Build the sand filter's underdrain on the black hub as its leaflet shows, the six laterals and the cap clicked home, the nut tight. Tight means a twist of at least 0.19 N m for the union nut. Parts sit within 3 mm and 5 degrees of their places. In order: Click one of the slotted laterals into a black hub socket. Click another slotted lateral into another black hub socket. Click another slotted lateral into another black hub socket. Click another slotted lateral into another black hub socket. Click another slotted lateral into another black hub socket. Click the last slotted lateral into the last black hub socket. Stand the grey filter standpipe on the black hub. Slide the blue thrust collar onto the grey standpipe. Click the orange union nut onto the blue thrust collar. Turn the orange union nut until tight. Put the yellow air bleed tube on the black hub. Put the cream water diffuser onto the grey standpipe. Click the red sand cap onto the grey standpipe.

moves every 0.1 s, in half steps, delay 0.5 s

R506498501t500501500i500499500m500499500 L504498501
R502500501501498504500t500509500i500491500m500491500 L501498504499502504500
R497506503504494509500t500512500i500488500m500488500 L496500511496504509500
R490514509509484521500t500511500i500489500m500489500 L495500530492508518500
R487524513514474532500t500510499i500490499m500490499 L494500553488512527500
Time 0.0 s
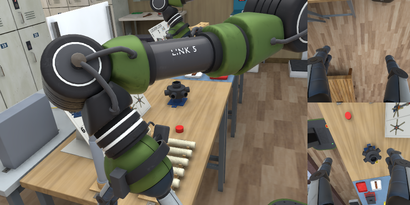C527 R521587508500600500414500551126t500425646i512574647m488574647e587503499 L491583313500600500586500449126t500575645i512426647m488426647e553523361

R496530517520456543500t500511500i500489500m500489500 L495498583484516537500
R513532520526440549500t500511500i500489500m500489500 L498496615484520545500
R547526518529426547500t500512500i500488500m500488500 L509492644484518547500
R586518515534416539500t500511500i500489500m500489500 L518488664488516546500
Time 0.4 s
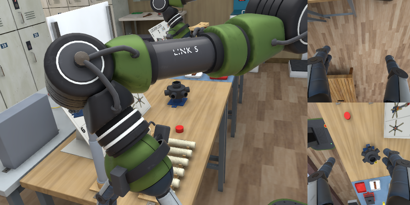C527 R520587508498600501413497549112t500435646i512564647m488564647e587504499 L490583314497600499585502448126t500575645i512426647m488426647e554524362

R625508508535412527500t500511500i500489500m500489500 L529486678495514542500
R654502501536414514500t500511500i500488500m500488500 L539486684501512539500
R675500494535420500500t500512500i500488500m500488500 L547488684504510534500
R686498489533428490500t500512500i500488500m500488500 L555490682507510531500
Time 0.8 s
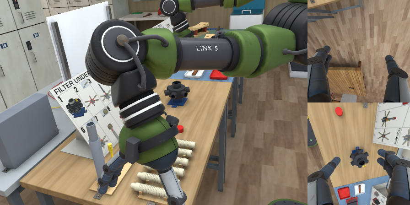C527 R519592511474596508407473525087t500447646i512551647m488551647e599518496 L488583328477597492579513440126t500575645i512426647m488426647e566533371

R688498487533438482500t500512500i500488500m500488500 L568492677513508528500
R684496488531448476500t500505499i500496499m500496499 L579494672516508525500
R666494488527458475500t500513496i500490497m500490497 L594496663520508522500
R644492491523466476500t500504499i500497499m500497499 L608496654525508519500
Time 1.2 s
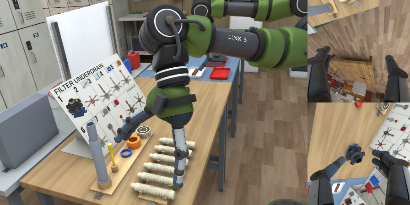C527 R537594513456589508412459475060t500461646i512538647m488538647e628537489 L492581356455589491569528434126t500575645i512426647m488426647e586542384

R609492493518476481500t500511497i500492498m500492498 L621494640533506517500
R577494496513484487500t500497502i500503502m500503502 L632488627541506515500
R547496497t500503500i500497500m500497500 L639478609549506515500
R526498498503496495500t500494502i500503501m500503501 L639468593557504513500
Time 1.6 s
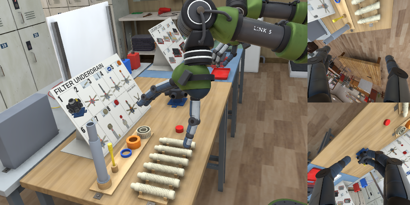C527 R567594511462592509424474440037t500473645i512527646m488527646e657544483 L502579384441581497561542433126t500575645i512426647m488426647e606544388

R512498497i500501501m500501501 L630458572560502511500
Ri500502501m500502501 L611454554557500507500
L587458537548500505500
L559466523538500503500
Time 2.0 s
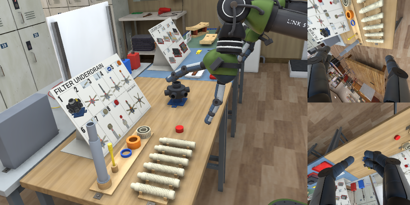C527 R584593510469594513431488428026t500479644i512522646m488522646e674543482 L521578407433574513554559440126t500575645i512426647m488426647e625542381

L536476514525500502500
hold
hold
hold
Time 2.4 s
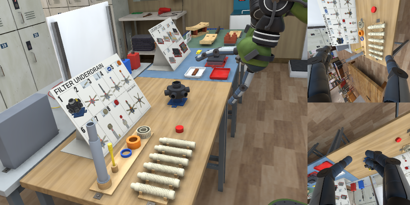C527 R586593510470594514432489428031t500475645i512524647m488524647e676543481 L540571419429562534549577460126t500575645i512426647m488426647e644533366

hold
B501501501
B504506505
B511516513
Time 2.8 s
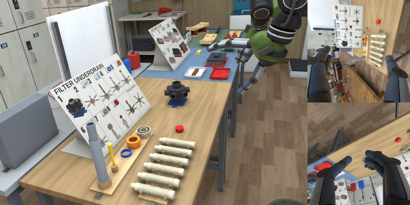C527 R586593510470594514432489428032t500475645i512524647m488524647e676543481 L546567422428556541548583471126t500575645i512426647m488426647e652528361

B518527523
B525536531
B530543537
B533549541
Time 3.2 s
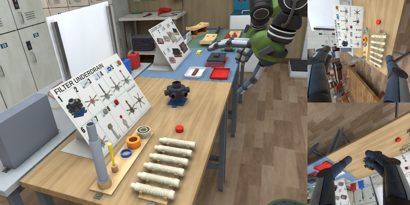C527 R586593509470594514432489428032t500475645i512524647m488524647e676543481 L546567422428556542548583472126t500575645i512426647m488426647e652527361

B534552543
B534553544
B533550543
B530546539
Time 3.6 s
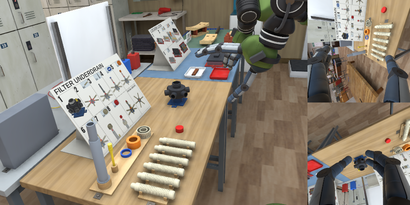C527 R566593498469594511438489423032t500475645i512524647m488524647e661543477 L534567407425556536550583475126t500575645i512426647m488426647e645527356

B526539533
B521531526
B515520518
B507510509
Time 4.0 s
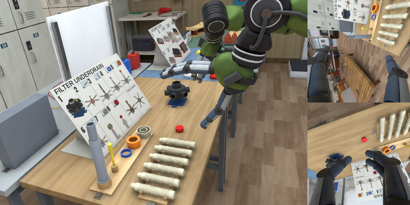C527 R532593473468595507448489415032t500475645i512524647m488524647e631543466 L512568379421556526553583482126t500575645i512426647m488426647e630527343

hold
hold
hold
hold
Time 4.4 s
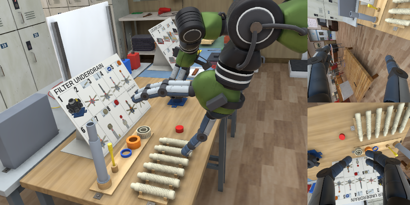C527 R511593453468595505456490411032t500475645i512524647m488524647e608543454 L499568357419556519555583487126t500575645i512426647m488426647e620527332

hold
hold
hold
hold
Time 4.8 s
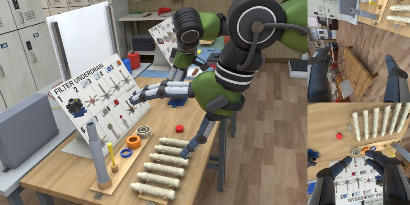C527 R511593452467594504457489410032t500475645i512524647m488524647e605543452 L500567356419556518554583487126t500575645i512426647m488426647e619527330

hold
hold
R502506500 L502506500
R500520500e500518500 L500520500e500518500
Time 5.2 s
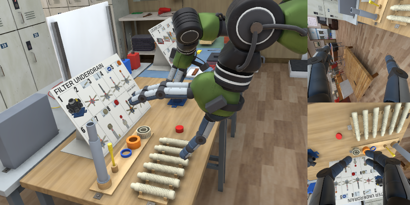C527 R510593451468595504457489410032t500475645i512524647m488524647e605543452 L499567356419556518555583488126t500575645i512426647m488426647e619527331

R500538500e500536500 L500538500e500536500
R500556500e500552500 L500556500e500552500
R500564500e500556500 L500564500e500556500
R500562500e500556500 L502562500e500556500
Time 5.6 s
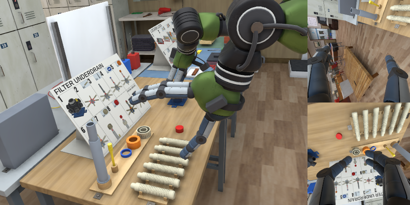C527 R510593452468594504457489410032t500475645i512524647m488524647e604543452 L499567356419556518554583488126t500575645i512426647m488426647e619527331

R500558500e500556500 L502558500e500556500
R502556500e500556500 L502556500e500556500
R502552500e500556500 L500552500e500556500
R502542500e500556500 L500542500e500556500
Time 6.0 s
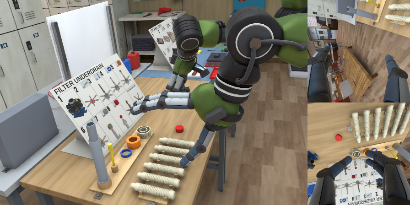C527 R510599451468595504457489410032t500475645i512524647m488524647e605547452 L499574356419556518555583488126t500575645i512426647m488426647e619531330

Re500540500 Le498540500
hold
hold
hold
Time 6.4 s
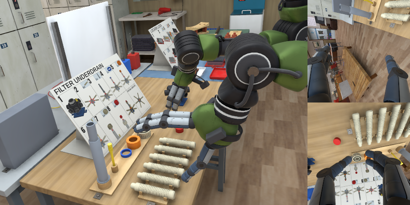C527 R510609451468594504457489410032t500475645i512524647m488524647e605556452 L499583356419556518555583488126t500575645i512426647m488426647e619540330

hold
E490500
E464500
E431501
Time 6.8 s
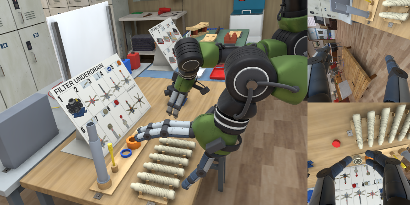C527 R510613452468594504457489410032t500475645i512524647m488524647e605563452 L499588356419556518555583488126t500575645i512426647m488426647e619548330

E404501
E393501
E402501
E430500
hold
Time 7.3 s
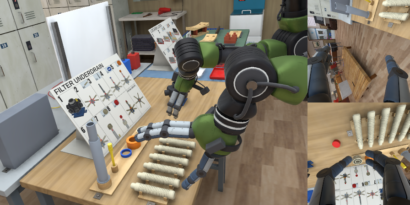C527 R510613451468595504457489410032t500475645i512524647m488524647e605563452 L499588356419556518555583488126t500575645i512426647m488426647e619548330

hold
hold
hold
hold
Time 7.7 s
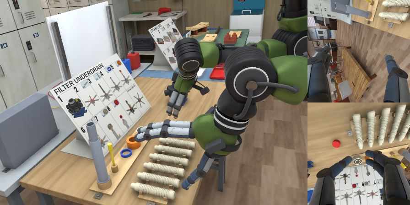C527 R510613452468595504457489410032t500475645i512524647m488524647e605563452 L499588356419556518555583488126t500575645i512426647m488426647e619548330

hold
R500502500
R500516496496498493500
R499534489491494484500
R494564481482490473500
R492588474476486463500
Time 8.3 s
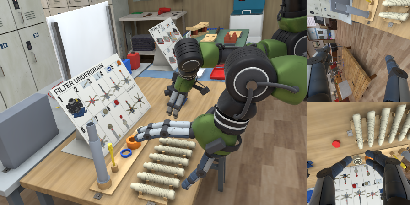C527 R510613452468595504457489410032t500475645i512524647m488524647e605563452 L499588356419556518555583488126t500575645i512426647m488426647e619548330

R493586476476486463500
R494568481479488468500
R498542488486494480500
hold
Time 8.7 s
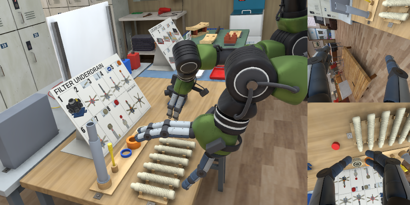C527 R510616451472596501458489410032t500475645i512524647m488524647e603564452 L499588356419556518555583488126t500575645i512426647m488426647e619548330

hold
hold
hold
hold
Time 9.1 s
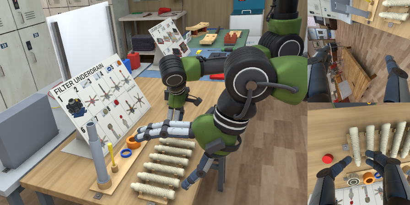C527 R509629447491599488462485409032t500475645i512524647m488524647e594564450 L499588356419556518555583488126t500575645i512426647m488426647e619548330

hold
R501508502
R502516503
R501528506
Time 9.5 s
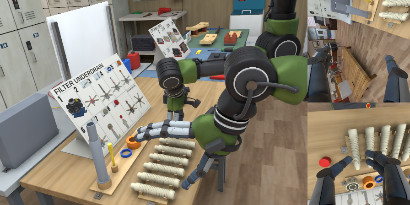C527 R509631446494599486462484409032t500475645i512524647m488524647e591564449 L499588356419556518555583488126t500575645i512426647m488426647e619548330

R501538506500498500500
R502544503
R501544502
R503538501
R500528500
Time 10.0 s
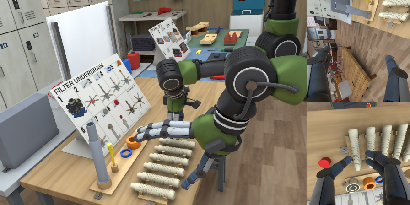C527 R509633446494599486462485409032t500475645i512524647m488524647e591564449 L499588356419556518555583488126t500575645i512426647m488426647e619548330

R502516499 L502500499
hold
hold
hold
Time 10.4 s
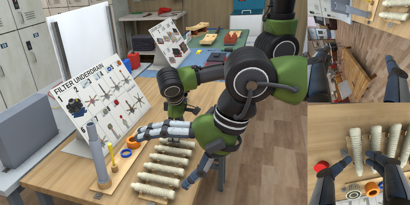C527 R509639447495599486463485408032t500475645i512524647m488524647e590564449 L499588356419556518555583488126t500575645i512426647m488426647e619548330

R501500502t500504500i500496500m500496500
Ri500495500m500495500
Rt500499500i500495500m500495500
Rt500499500i500495500m500495500
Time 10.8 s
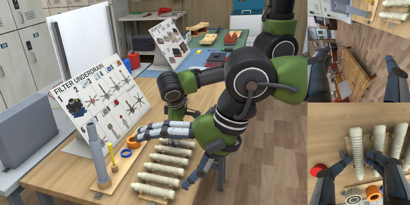C527 R509642447494599486463485408032t500475645i512524647m488524647e589564449 L499588356419556518555583488126t500575645i512426647m488426647e619548331

Rt500503499i500498499m500498499
Rt500511496i500493497m500493497
Rt500520493i500487495m500487495
Rt500526489i500482493m500482493
hold
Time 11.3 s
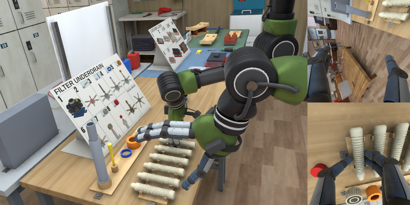C527 R509642447494599486463485408027t500476646i512520647m488520647e589564449 L499588356419556518555583488126t500575645i512426647m488426647e619548331

Ri500482493
R501498497498500501500
hold
hold
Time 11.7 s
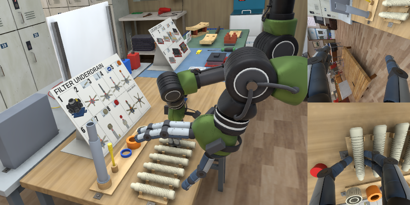C527 R509642447495599486463485408025t500476645i512519646m488519646e589564449 L499588356419556518555583488126t500575645i512426647m488426647e619548331

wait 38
R502492499
R502484499
R506472506t500520491m500483493
R508462514500502500500t500519492i500482493
R523460540503506498500
R539464568506512499500
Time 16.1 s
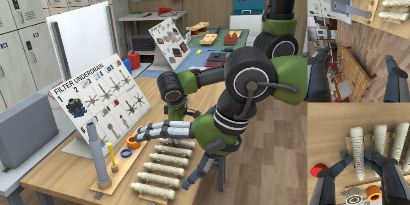C527 R509642447494599486463485408025t500476645i512519646m488518646e589564449 L499588356419556518555583488126t500575645i512426647m488426647e619548331

R555472600508520498500
R568480623510528497500
R577484638509534495500
R582488644509538495500
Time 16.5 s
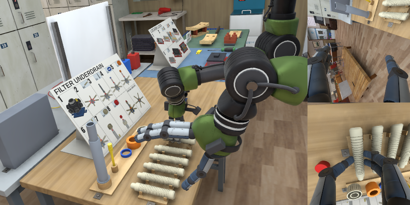C527 R510638448494599485463484409019t500482643i512518646m488517646e591564449 L499588356419556518555583488126t500575645i512426647m488426647e619548331

R583488646509542492500
R582490647509544492500
R577490643509542492500
R572494634508538491500
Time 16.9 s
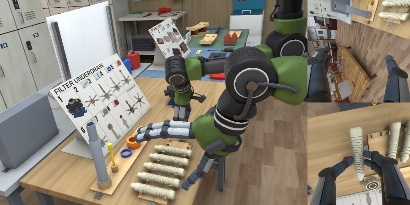C527 R518633464494599490452488413019t500482643i512518646m488517646e598564449 L499588356419556518555583488126t500575645i512426647m488426647e619548331

R556500613508530491500
R535506590507522492500
R516512560
R504512535
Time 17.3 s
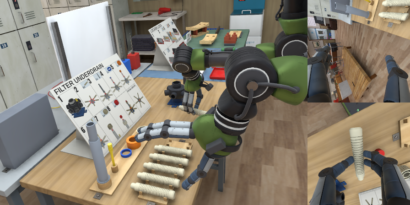C527 R531632487496600495433493426019t500482643i512518646m488517646e601564445 L499588356419556518555583488126t500575645i512426647m488426647e619548331

R500508516
hold
hold
hold
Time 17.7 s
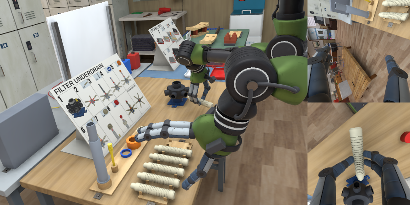C527 R540632505499600498422498437019t500482643i512518646m488517646e597564445 L499588356419556518555583488126t500575645i512426647m488426647e619548331

hold
hold
hold
R498498501
R496498505
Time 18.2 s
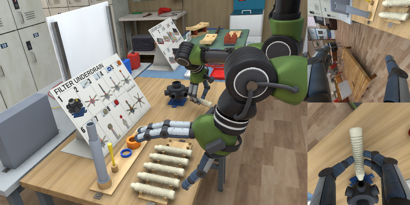C527 R540633508500600499421500438019t500482643i512518646m488517646e594564447 L499588356419556518555583488126t500575645i512426647m488426647e619548331

R493498508
R490498515503500501500
R488498519
R486498520
R486498520
R486498520
R488498516
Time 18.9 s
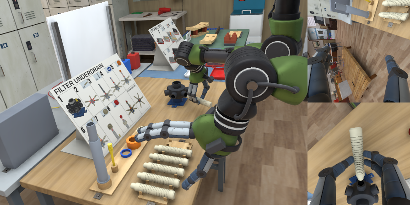C527 R539633509500600499421500438019t500482643i512518646m488517646e593564447 L499588356419556518555583488126t500575645i512426647m488426647e619548331

R493500511
hold
hold
hold
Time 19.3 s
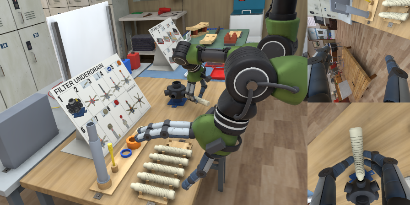C527 R537633512500600500421500438019t500482643i512518646m488517646e591564449 L499588356419556518555583488126t500575645i512426647m488426647e619548331

hold
hold
hold
R501498497
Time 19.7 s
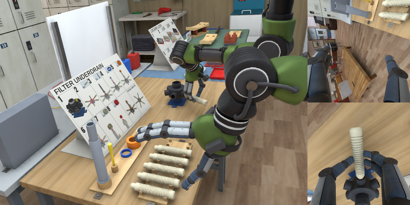C527 R535633514500600500421500438019t500482643i512518646m488517646e589564451 L499588356419556518555583488126t500575645i512426647m488426647e619548331

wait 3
R498498504
R493498508
R490498515
R487500517
R487498517
R484498521
R484498521
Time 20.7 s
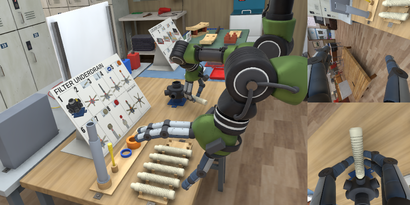C527 R535633514500600500421500438019t500482643i512518646m488517646e589564451 L499588356419556518555583488126t500575645i512426647m488426647e619548331

R487498517
R492498509
R497498502
R502498496
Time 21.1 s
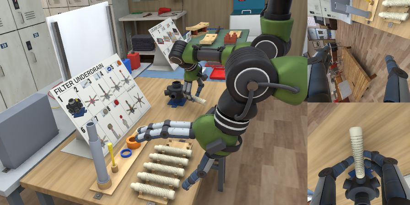C527 R534633515501600499421500438019t500482643i512518646m488518646e587564452 L499588356419556518554583488126t500575645i512426647m488426647e619548331

R505500493
R505500493
hold
hold
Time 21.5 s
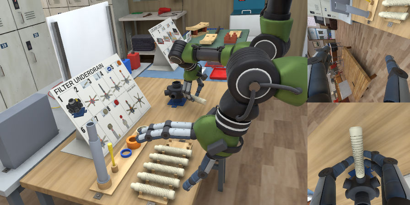C527 R534633516501600499421500438019t500482643i512518646m488517646e586564453 L500588355419556518554583488126t500575645i512426647m488426647e619548331

hold
R502500499t500510496i500491497m500491497
R498500501t500501500i500499500m500499500
Rt500499500i500501500m500501500
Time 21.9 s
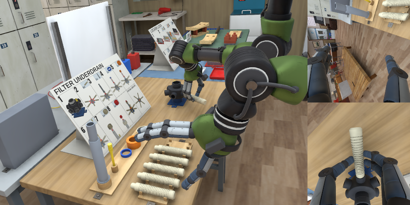C527 R534633515500600500421500438019t500482643i512517646m488517646e588564452 L499588356419556518555583488126t500575645i512426647m488426647e619548331

Rt500498500i500503500m500503500
Rt500498500
hold
hold
hold
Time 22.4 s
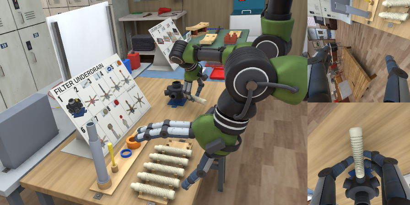C527 R534633515500600500421500438021t500480644i512518646m488518646e588564452 L499588356419556518555583488126t500575645i512426647m488426647e619548331

R500492500
R500482500
R499464494
R496452484499498503500i500502500m500502500
R485454453500494504500t500499501m500503500
R475466420500488509500t500498501i500502500
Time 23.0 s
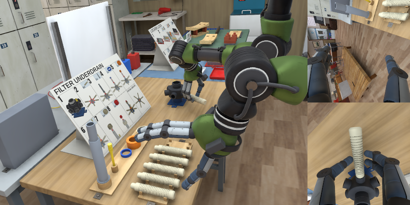C527 R534633515500600500421500438026t500478644i512521646m488521646e588564452 L499588356419556518555583488126t500575645i512426647m488426647e619548331

R461484384500480512500t500498501i500502500
R453500357498474513500t500498501
R447512342497468511500
R444518336497464511500
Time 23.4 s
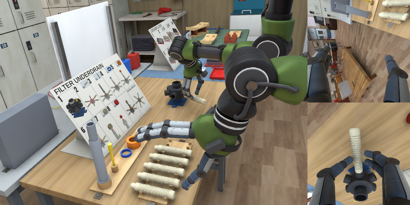C527 R533628514499600500422500438026t500478644i512522646m488522646e588564451 L499588356419556518555583488126t500575645i512426647m488426647e619548331

R443520335496462509500
R442520333494460510500
R442520333493462508500
R443518332491464508500
